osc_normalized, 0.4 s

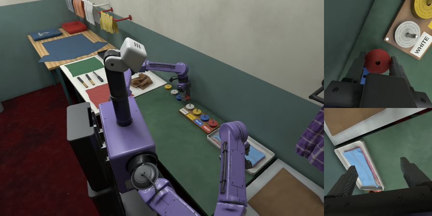R 442 -244 183, 33 9 -94, -94 -9 -34, 93. L 524 384 52, 11 -18 -98, -83 -56 1, 53. Base. Camera -2 -633 887, 25 73 -63, 94 -35 -3

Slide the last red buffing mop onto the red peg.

[0.000, 0.000, 0.000, 0.000, 0.000, 0.000, -0.97, -0.003, -0.015, 0.143, 0.000, 0.000, 0.000, -0.12, 0.000, 0.000, 0.000]
